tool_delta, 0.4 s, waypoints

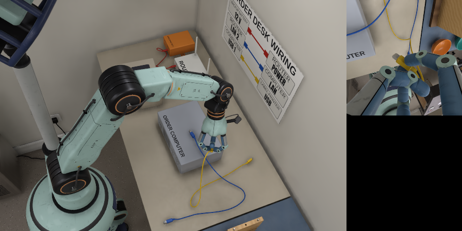R 151 1043 553, -1 93 -37, -21 -37 -91, 17, tips 0 28 102, 11 3 136, -10 3 136. Base. Camera 1308, 1 83 56, 100 -1 0

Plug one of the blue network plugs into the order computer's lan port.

R414560451462507463485i488499493m511499494 B500500500
